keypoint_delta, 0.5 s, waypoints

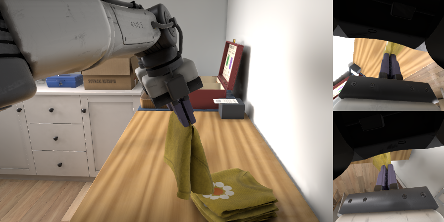R 36 166 479, 36 93 9, 90 -37 21, 3. L 11 167 581, 36 93 8, -90 37 -21, 4. Base. Camera 427, 0 31 95, 100 1 0

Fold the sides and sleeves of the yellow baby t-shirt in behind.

R425496530475506489469515483 L438497535475505489469514483 B500500500
